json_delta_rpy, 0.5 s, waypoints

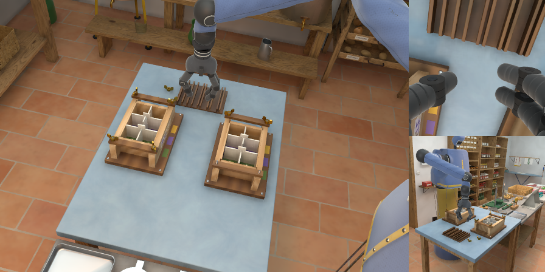R 849 -412 100, -2 1 -100, -90 -43 2, 46, tips 0 -35 177, 15 33 178, -15 34 178. Base. Camera 413 602 1108, 24 -62 -75, -89 -45 9

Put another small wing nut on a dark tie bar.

{"arm": {"position": {"x": 188.0, "y": 12.5, "z": -60.9}, "rotation": {"roll": -0.1, "pitch": -1.1, "yaw": 2.4}, "thumb": {"thumb_x": 0.0, "thumb_y": 0.3, "thumb_z": 0.2}, "index": {"index_x": 0.0, "index_y": 0.3, "index_z": 0.1}, "middle": {"middle_x": 0.0, "middle_y": -0.2, "middle_z": 0.0}}, "base": {"forward": 0.0, "left": 0.1, "turn_left": 0.0}}
